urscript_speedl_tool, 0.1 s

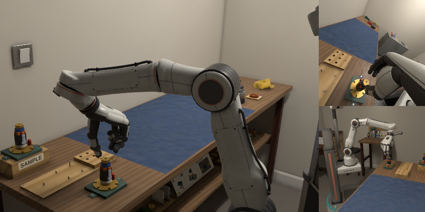R -159 552 1139, -2 100 6, 71 -2 70, 41, tips 21 35 176, 34 98 178, 9 98 177, -14 57 93, -31 56 82. Base. Camera 703, 1 33 95, 100 -3 0

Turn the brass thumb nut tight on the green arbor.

speedl(in_tool([-0.101, 0.027, -0.041, 0.00, 1.15, 0.08]), a=5)
rq_move(177)
set_thumb([0.000, 0.000, 0.000])
set_index([0.000, 0.000, 0.000])
set_middle([0.000, 0.000, 0.000])
set_ring([0.000, 0.000, 0.000])
set_little([0.003, -0.001, 0.012])
set_base([0.000, 0.000, 0.00])
